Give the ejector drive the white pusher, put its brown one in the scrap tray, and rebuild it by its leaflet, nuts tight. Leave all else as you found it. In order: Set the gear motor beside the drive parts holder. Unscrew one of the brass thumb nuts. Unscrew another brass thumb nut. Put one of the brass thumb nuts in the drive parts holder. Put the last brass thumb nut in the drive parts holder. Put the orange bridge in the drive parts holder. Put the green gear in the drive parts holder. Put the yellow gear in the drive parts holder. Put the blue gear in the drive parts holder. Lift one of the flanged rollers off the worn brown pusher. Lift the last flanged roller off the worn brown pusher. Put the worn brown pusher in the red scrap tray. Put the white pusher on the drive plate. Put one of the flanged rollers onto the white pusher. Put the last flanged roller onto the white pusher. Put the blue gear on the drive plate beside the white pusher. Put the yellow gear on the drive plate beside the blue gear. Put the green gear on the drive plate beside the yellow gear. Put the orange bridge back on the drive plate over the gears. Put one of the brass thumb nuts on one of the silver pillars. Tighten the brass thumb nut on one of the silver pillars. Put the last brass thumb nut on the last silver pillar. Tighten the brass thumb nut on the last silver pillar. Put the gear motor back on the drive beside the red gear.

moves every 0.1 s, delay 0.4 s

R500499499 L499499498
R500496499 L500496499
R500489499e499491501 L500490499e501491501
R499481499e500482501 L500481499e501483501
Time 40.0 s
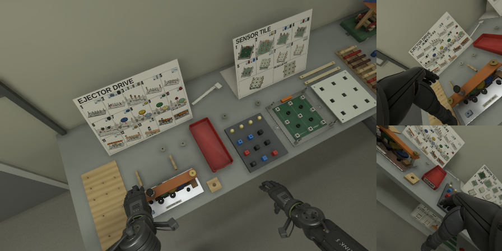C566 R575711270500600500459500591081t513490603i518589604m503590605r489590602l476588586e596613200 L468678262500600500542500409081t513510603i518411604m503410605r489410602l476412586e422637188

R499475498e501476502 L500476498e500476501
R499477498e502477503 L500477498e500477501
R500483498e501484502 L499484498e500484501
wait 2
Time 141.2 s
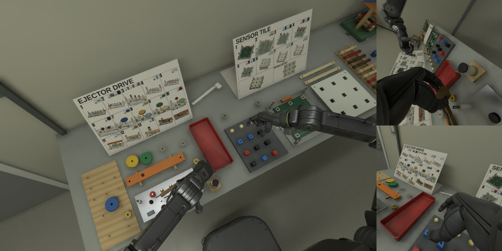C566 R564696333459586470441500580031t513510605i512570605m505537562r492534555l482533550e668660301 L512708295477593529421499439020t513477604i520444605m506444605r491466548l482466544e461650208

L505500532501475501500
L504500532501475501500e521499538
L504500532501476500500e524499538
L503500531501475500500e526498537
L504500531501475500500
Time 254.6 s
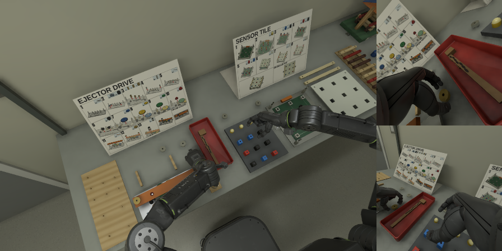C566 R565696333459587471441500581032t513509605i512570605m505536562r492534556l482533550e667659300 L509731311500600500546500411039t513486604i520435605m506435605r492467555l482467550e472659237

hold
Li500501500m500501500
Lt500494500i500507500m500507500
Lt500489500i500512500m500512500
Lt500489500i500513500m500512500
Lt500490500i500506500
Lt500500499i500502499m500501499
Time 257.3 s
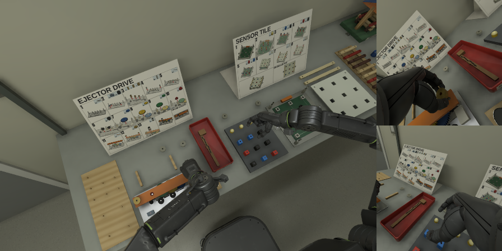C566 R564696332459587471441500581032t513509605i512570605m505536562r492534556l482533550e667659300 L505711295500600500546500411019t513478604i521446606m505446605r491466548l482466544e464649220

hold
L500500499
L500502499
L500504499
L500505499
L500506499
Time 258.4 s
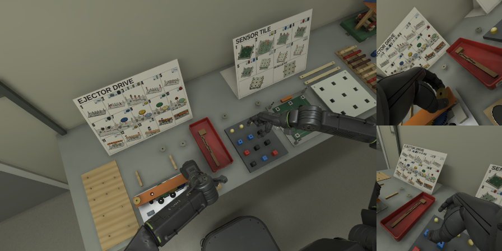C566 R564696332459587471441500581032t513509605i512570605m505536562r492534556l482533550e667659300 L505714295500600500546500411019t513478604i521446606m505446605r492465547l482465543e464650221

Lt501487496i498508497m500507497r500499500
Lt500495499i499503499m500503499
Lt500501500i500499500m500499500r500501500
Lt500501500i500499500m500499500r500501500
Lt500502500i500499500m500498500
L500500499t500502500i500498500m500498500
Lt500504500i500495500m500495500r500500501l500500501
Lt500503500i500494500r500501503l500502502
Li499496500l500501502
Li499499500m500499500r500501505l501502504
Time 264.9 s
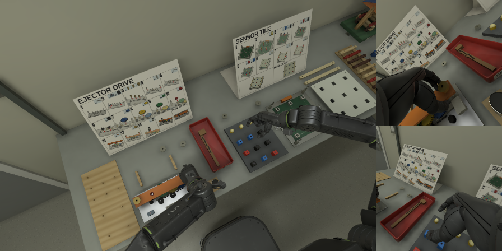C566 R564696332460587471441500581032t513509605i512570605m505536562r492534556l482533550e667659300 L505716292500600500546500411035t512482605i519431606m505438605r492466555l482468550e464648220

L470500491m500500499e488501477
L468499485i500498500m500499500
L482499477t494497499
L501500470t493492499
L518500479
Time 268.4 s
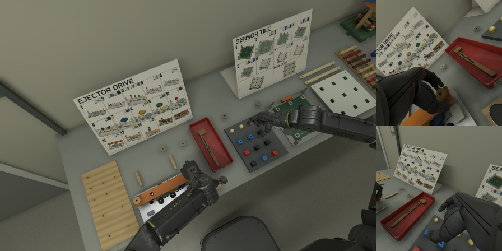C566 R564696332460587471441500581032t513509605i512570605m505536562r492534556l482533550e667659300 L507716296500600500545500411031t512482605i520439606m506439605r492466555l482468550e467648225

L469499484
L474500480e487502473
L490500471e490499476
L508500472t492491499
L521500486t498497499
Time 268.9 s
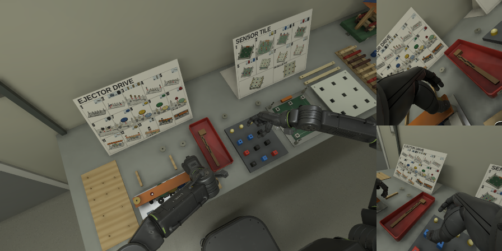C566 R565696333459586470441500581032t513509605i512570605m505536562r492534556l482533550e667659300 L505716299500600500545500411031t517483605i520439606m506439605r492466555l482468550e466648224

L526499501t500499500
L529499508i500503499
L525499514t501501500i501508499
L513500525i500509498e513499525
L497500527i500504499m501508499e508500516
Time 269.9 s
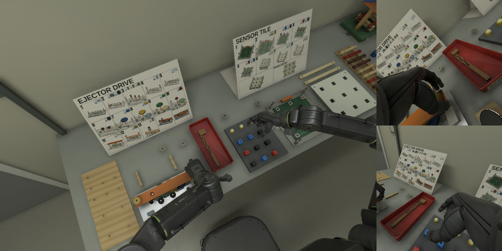C566 R565696332459587471441500581032t513509605i512570605m505536562r492534556l482533550e667659300 L508716299500600500545500411030t512482604i520441604m506439605r492466555l482468550e468648226

L510500473t494491500
L522500486t499497500
L526499501
L529499507t501501500
L525499514t501501500i501508499e514496527
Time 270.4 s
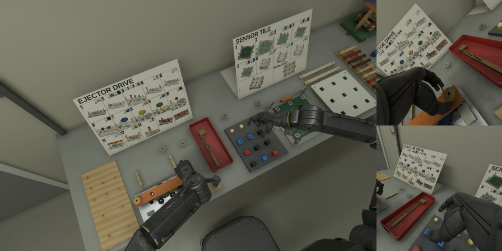C566 R565696332459587471441500581032t513509605i512570605m505536562r492534556l482533550e667659300 L499716294500600500545500411033t513485604i520439605m506439605r492466555l482468550e463649218

L512499525i500509499e514497525
L497499527m501509499
L482499514i500501500
L473500497i500499500m500501500
L467500488i500498500
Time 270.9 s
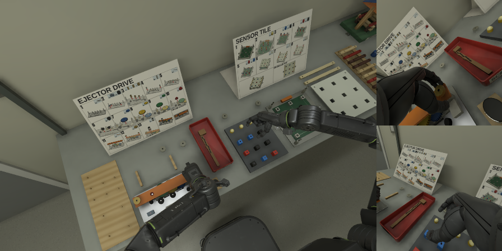C566 R564696333460587470441500581032t513509605i512570605m505536562r492534556l482533550e667659300 L508716293500600500546500411036t512482605i520436606m505432606r492466555l482468550e465648223

L473500481
L491500472t491494499e490500477
L509500473t491491499
L522500486t498497499
L526499501t501500500
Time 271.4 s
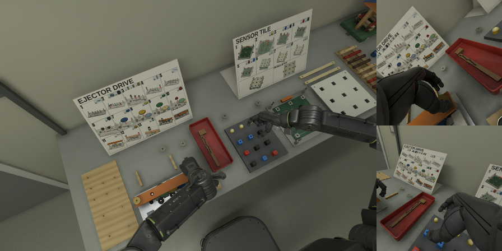C566 R565696333459586470441500581032t513509605i512570605m505536562r492534556l482533550e667659300 L503716298500600500545500411035t520487605i520440605m506440605r492466555l482468550e465649222

L529499508
L525499514i501508500
L513499526i500510499e513498525
L499499528
L484499514i500501500m501506499
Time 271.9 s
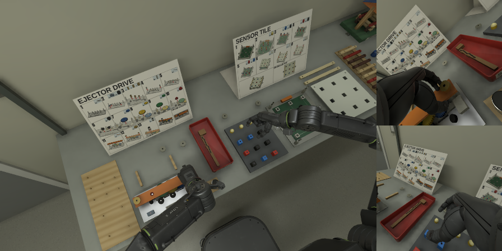C566 R564696332460587471441500581032t513509605i512570605m505536562r492534556l482533550e667659300 L504716292500600500546501411034t512482604i519432606m505439605r492466555l482468550e464648220

L474500497i500498500m500501499
L467500488
L473500481m500499500
L491500472t492495500e490500477
L509500472t491491499
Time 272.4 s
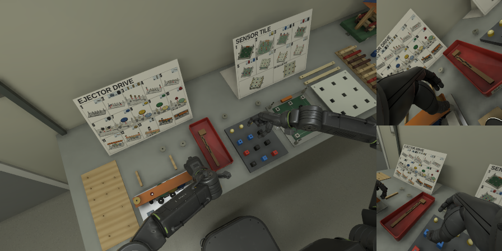C566 R565696333459586471441500581032t513509605i512570605m505536562r492534556l482533550e667659300 L507716299500600499545500411030t513483604i520441605m506440605r492466555l482468550e466648224

L521500486t497497499
L525499501t500499500
L529499508t501501500i500503500
L526499514i501507500
L514499526i501509500e514499526
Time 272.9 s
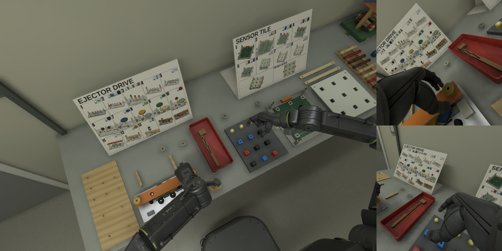C566 R564696332460587470441500581032t513509605i512570605m505536562r492534556l482533550e667659300 L501716291500600500545500411031t512482604i520439605m506439605r492466555l482468550e463649217

L499499528i500507499m501508498e509500517
L483499515i500501500e499501499
L473500497i500499500m500501500e490501482
L467500488i500498500
L473500481
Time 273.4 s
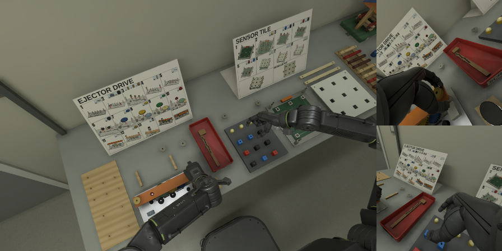C566 R564696333460587471441500581032t513509605i512570605m505536562r492534556l482533550e667659300 L509716295500600500545500411033t512483604i520439605m505435606r492466555l482468550e466648224

L491500472t492494500i500499500
L509500472t491490499
L521500486t498497500
L526499501
L529499508t501501500
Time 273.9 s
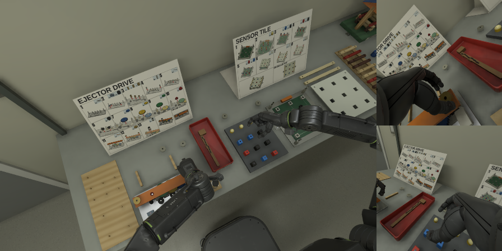C566 R565696332459586471441500581032t513509605i512570605m505536562r492534556l482533550e667659300 L500716296500600500545500411036t516487605i520439605m506439605r492466555l482468550e463649218

L523499508i501507499e511496521
L505499508i501510499e504496507
L491499507500493499500i500508499
L487499504500477499500i501503500m501509498e511489514
L491500502500462499500i500499500m500507498e525475529
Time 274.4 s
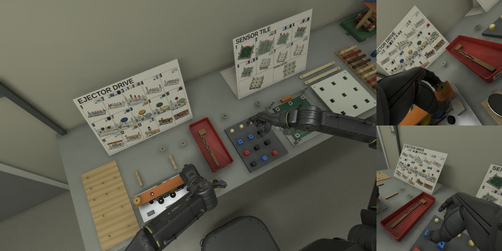C566 R564696333460587470441500581032t513509605i512570605m505536562r492534556l482533550e667659300 L506716292500600500546500411036t512482604i520433606m504434606r492466555l482468550e465649222

L497500501500453500500m500503499e540460540
L499499500500456501500i500498500m500499500e542462538
L500497500500470502500m500498501
hold
L499499498
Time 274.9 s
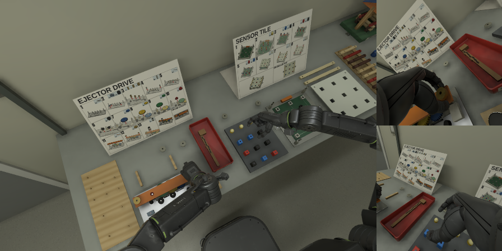C566 R565696332459587471441500581032t513509605i512570605m505536562r492534556l482533550e667659300 L505716295501600500562499421029t512482604i520441605m506440605r492466555l482468550e468645226

hold
hold
Lt500498500i500501500m500502500
Lt500495500i500504500m500505500
hold
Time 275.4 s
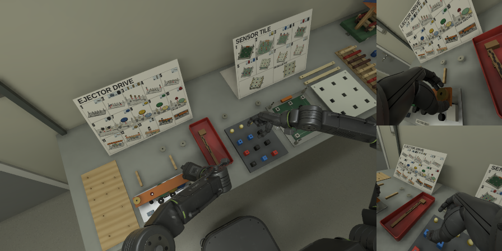C566 R565696332459587471441500581032t513509605i512570605m505536562r492534556l482533550e667659300 L505716295500600500587500451031t512482604i520439605m506439605r492466555l482468550e479635235

Lt500496500i500504500m500505500
Lt500499500i500504500m500501500
Lt500501500i500504500
Lt501497499i499500500m500503499
Lt502485496i499505499m499508497r500500498l500499499
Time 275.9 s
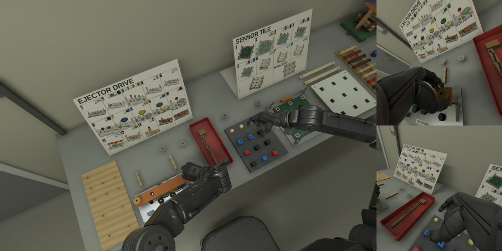C566 R565696333459587471441500581032t513509605i512570605m505536562r492534556l482533550e667659300 L505716295500600500587500451024t512479604i520442605m506443605r492466555l482468550e479635235

Lt502478493i498508497m499512495l501500498
L500500499500505500500i499509497m499511496r500500497e502495498
L499500499500512500500i499509497l501500498e499493493
L499500499500526500500r500500498l501500498
L499500499500538500500r500500498
L500500499500547499500t500479493i498509497r500500498l500500498e465521464
L500500499501549499500t499476491i498511497m501511495r500500498l500500498e461532460
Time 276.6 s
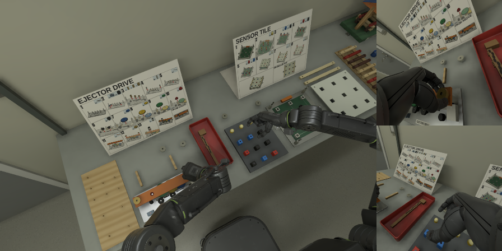C566 R565696333459587471441500581032t513509605i512570605m505536562r492534556l482533550e667659300 L505716295500600500586500449019t513476604i520445605m505445605r492466553l483467548e479635235

L499500499501537500500t497474490i498513496m500512495r500500498
L499500499501522500500t496473489m500513495r500499498l500500498
L500500499m500512495
Lt493473488i499514495l500499499
hold
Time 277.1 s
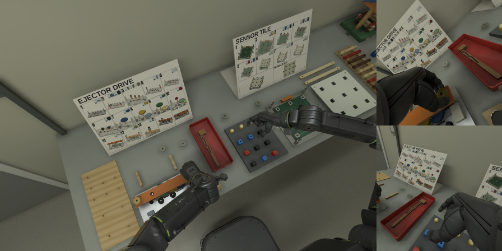C566 R564696332459587471441500581032t513509605i512570605m505536562r492534556l482533550e667659300 L505716295500600499548499412018t517476604i519444605m505446605r492467550l483467545e471638225

Lt491473488r499499499
L500500499501504500500
L500500499501512500500
L500500499500517500500t490473488i499513496r500499499l500499499
L500500499500514500500
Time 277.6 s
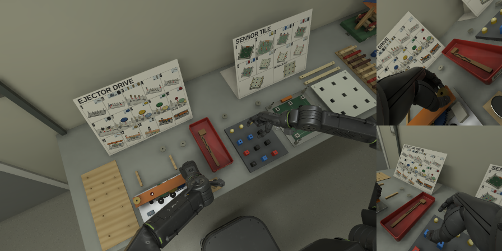C566 R564696332459587471441500581032t513509605i512570605m505536562r492534556l482533550e667659300 L504716295500600500536500407018t519476604i520445605m504447605r492466548l482466544e467642220

hold
hold
Lt489473488
hold
Lt493478491i499511497m500510496
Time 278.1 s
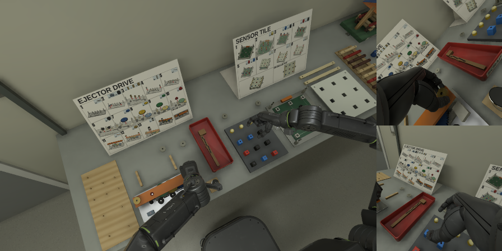C566 R564696332459587471441500581032t513509605i512570605m505536562r492534556l482533550e667659300 L505716295500600500522500403018t517476604i520445605m504446605r491464547l482465543e465642218

Lt496492498i499504499m500504499
Lt501500500i500499500m501500500
Lt500501500m500499500
Lt500501500i500498500m500498500
Lt499502500i500498500m500498500
Lt498505500i500495500m500494500r500500501l500500501
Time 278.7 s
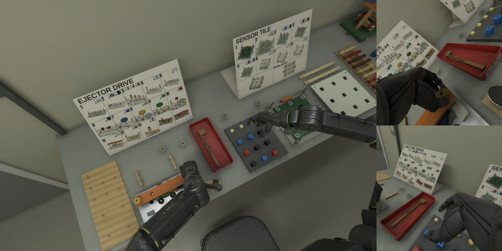C566 R565696332459587471441500581032t513509605i512570605m505536562r492534556l482533550e667659300 L505716295500600500522500402019t517477604i520444605m504446605r492464547l482465543e465642218

Lt496512500i500490500m500489500r500500503l500500502
Lt496512500i500490500m501489500r500501503l501502503
Lt497508500i499494500r500502505l501502504
Lt498503500r500501504l500501502
Lr500500503l500500502
Lr500500502
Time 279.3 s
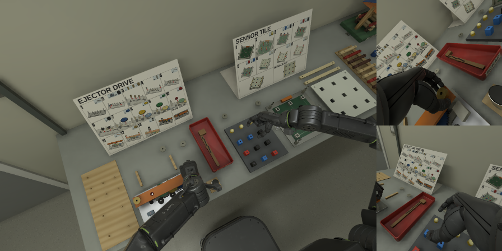C566 R564696332459587471441500581032t513509605i512570605m505536562r492534556l482533550e667659300 L504716295500600500521500402037t516485605i521436605m504436605r492464549l482465544e465643217

Lt499499500r500500502l500500501
Ll500500501
Ll500500501
Ll500500501
Ll500500501
L501498499
L505489497l501500501
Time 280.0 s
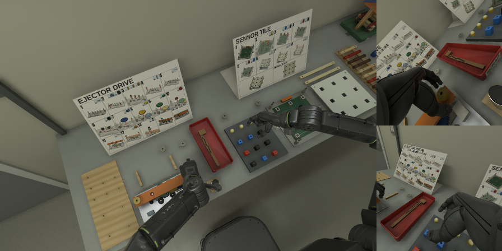C566 R564696332459587471441500581032t513509605i512570605m505536562r492534556l482533550e667659300 L504716295500600500521500402046t513490605i520432605m505431605r492466555l482467549e465643217

L511479495500499500500
L525479489500493500500
L540486484500486500500
L549495481500481500500e524487536
L551501481500479500500e530488543
L542509484500484500500e530489540
L531515488e527491532
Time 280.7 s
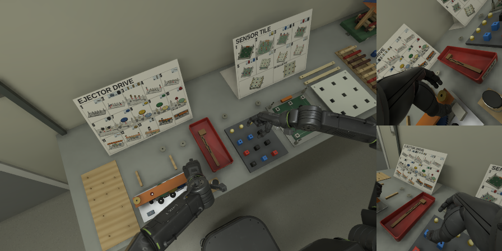C566 R564696332460587471441500581032t513509605i512570605m505536562r492534556l482533550e667659300 L511711292500600500527500404046t512490605i520432605m505431605r492466555l482467550e467639219

L518514492e518494520
hold
hold
hold
hold
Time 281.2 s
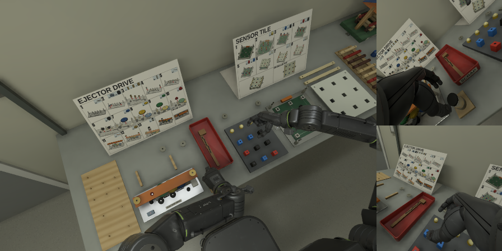C566 R565696333459587470441500581032t513509605i512570605m505536562r492534556l482533550e667659300 L526713287500600500545500411046t512490605i520432605m505431605r492466555l482467550e476635232

L500512498
L500524497500501500500
L500530497
L500526498
L500517498
hold
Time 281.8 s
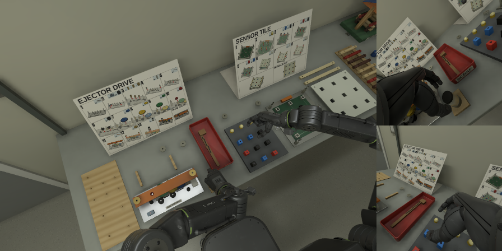C566 R565696332459587471441500581032t513509605i512570605m505536562r492534556l482533550e667659300 L527717286500600500545500411046t512490605i520432605m505431605r492466555l482467550e479636235

hold
L500500499
hold
hold
Lt500494500i500506500m500506500
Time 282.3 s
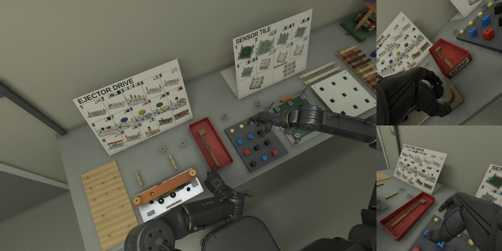C566 R565696333459587471441500581032t513509605i512570605m505536562r492534556l482533550e667659300 L528725286500600500545500410046t512490605i520432605m505431605r492466555l482467550e479642238

Lt500489500i500511500m500511500
Lt500488500i500512500m500512500
Lt500489500i500511500m500511500
Lt500496500i500499500m500506500
Lt500497499i500501499m500502499
Lt501490497i499505498m500505497r500500499l500500499
Lt502485495i499508498m500507496r500500497l500500498
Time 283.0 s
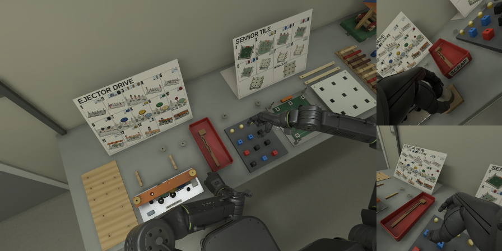C566 R565696333459587471441500581032t513509605i512570605m505536562r492534556l482533550e667659300 L528725286500600500545500410028t512481605i520441605m505441606r492466555l482467550e479642238

L500499499t501488497i499506499m500506497
L500496499t501488497i499507499m500507498l501500498e502495500
L500493499r500500498l501500498
L500490499t501487497m499508498r500500498
L500482498
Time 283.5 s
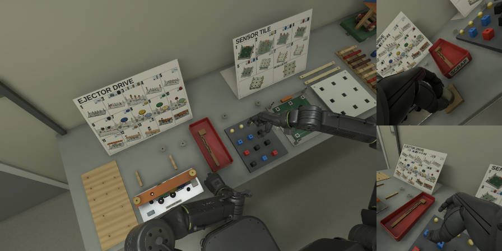C566 R565696333459587471441500581032t513509605i512570605m505536562r492534556l482533550e667659300 L528725286500600500545500410023t513479604i520443605m505443605r492466553l482467548e479642238

L499469499r500500498l500500498
L496456498t501486496r500500498
L490446497t501485496i499507498r500500498l500500498e494468468
L477450494t501483495i499508498m500508497r500499498l500499499
L458466491t501482495i499509498m500509497l500499499
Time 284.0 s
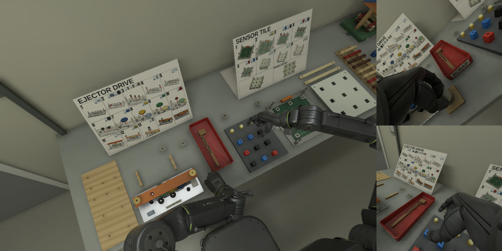C566 R565696333459587470441500581032t513509605i512570605m505536562r492534556l482533550e667659300 L528721286500600500545500411023t513479604i520443605m505444606r492466551l483467546e479639237

L442484488
L432495486r499499499l500499499
L429500486e466529438
L430500485e469538438
L430500485e475542441
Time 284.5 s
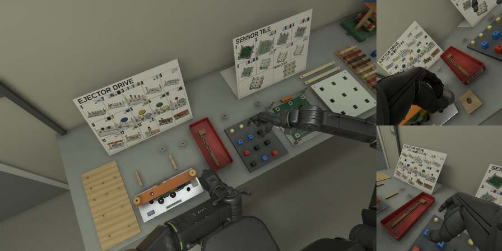C566 R565696333459586470441500581032t513509605i512570605m505536562r492534556l482533550e667659300 L519704284500600500545500410022t513479604i520443606m505444606r492465548l482466544e474629224

L429501485e482540445
L430502486e488537451
L432502486
L443503488
L458505490
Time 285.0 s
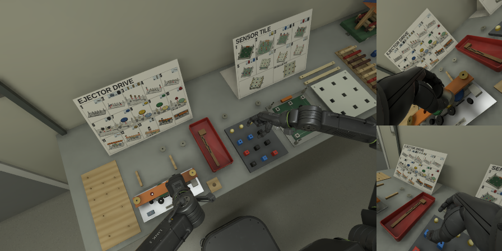C566 R564696332459587471441500581032t513509605i512570605m505536562r492534556l482533550e667659300 L491704279501600500544500410022t513478604i520443606m505444606r491464547l482465543e460641199

L475507494
L488508497
L496506499
L500505499
L501503499
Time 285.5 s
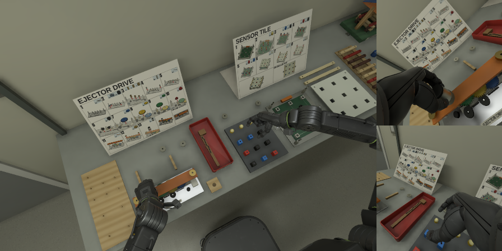C566 R564696332460587471441500581032t513509605i512570605m505536562r492534556l482533550e667659300 L466706275501600500544500410022t513478604i520443606m505444606r491464547l482465543e457654181

Lt500483495i499509497m500509496
hold
hold
hold
hold
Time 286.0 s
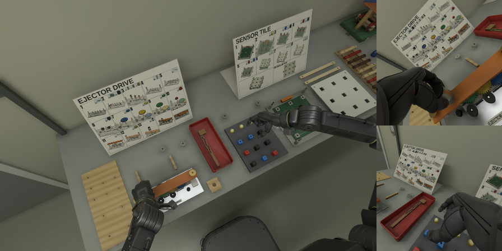C566 R564696332460587471441500581032t513509605i512570605m505536562r492534556l482533550e667659300 L465708275500600500545500410022t513478604i520443606m505444606r491464547l482465543e457655180

hold
L502499499
hold
hold
hold
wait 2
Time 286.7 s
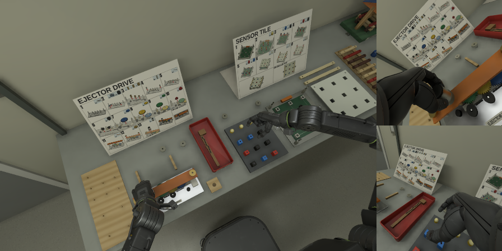C566 R564696332460587471441500581032t513509605i512570605m505536562r492534556l482533550e667659300 L465708275500600500545500410022t512479604i520444605m505444605r491464547l482465543e457655181

L501501500
L501503500
L501506500
L500506499
L500507499
L501507499
L501507499
L501505499
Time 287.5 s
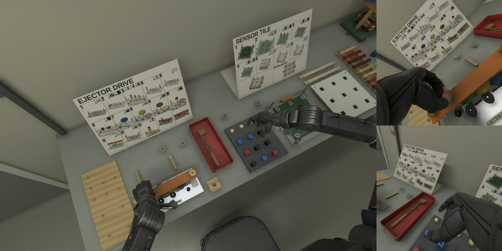C566 R564696332460587471441500581032t513509605i512570605m505536562r492534556l482533550e667659300 L465709275500600500545500410022t512479604i520444605m505444605r491464547l482465543e456655181

L501504499
hold
hold
L500499499
hold
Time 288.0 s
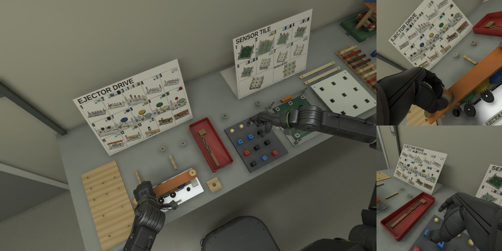C566 R564696332459587471441500581032t513509605i512570605m505536562r492534556l482533550e667659300 L465712275500600500545500410022t511479604i520444605m505444605r491464547l482465543e456656181

Lt503483495
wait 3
L501500499t501489497i499505499m500505498
Lt500498500i500501500m500501500
Lt500501500i500499500m500499500
Lt500501500i500499500m500499500
Lt500502500i500498500m500498500
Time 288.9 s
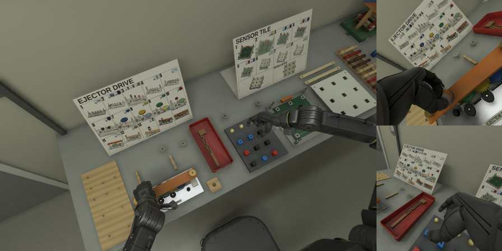C566 R564696332460587471441500581032t513509605i512570605m505536562r492534556l482533550e667659300 L465712275500600500545500410025t512481604i520443605m505443605r491464547l482465543e456656181

Lt500502500i500497500m500498500
Lt500506500i500493500m500492500r500500501l500500501
Lt501505500r501503503l500501503
Lm500495500r500501505l501502504
Lr500501503l501502504
L501496499m501500500r500500502l500500503
L501486499r500500502l500500502
L501473499
L503459497r500500502l500500501
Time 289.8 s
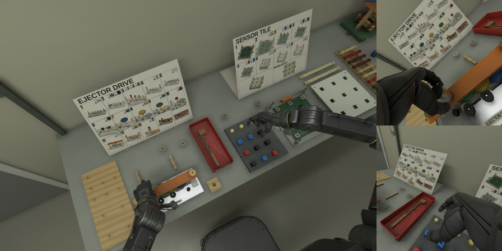C566 R564696332460587471441500581032t513509605i512570605m505536562r492534556l482533550e667659300 L465712275500600500545500410038t512486604i520436605m505435605r492467550l482466545e456656181

L507452493r500500502l500500501
L513452488
L515458485
L515469486r500500501
L511479489
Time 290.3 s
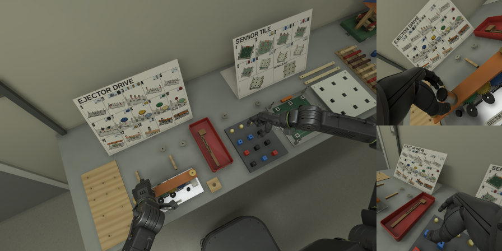C566 R564696332460587471441500581032t513509605i512570605m505536562r492534556l482533550e667659300 L465705275500600500545500411039t513487604i520435605m506435605r492466553l482467549e457655180

L507489493
hold
hold
hold
hold
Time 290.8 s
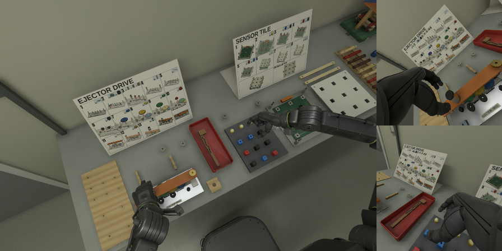C566 R564696332459587471441500581032t513509605i512570605m505536562r492534556l482533550e667659300 L470690270500600500545500411039t513487604i520435605m506435605r492466555l482467550e457653177

hold
hold
hold
hold
hold
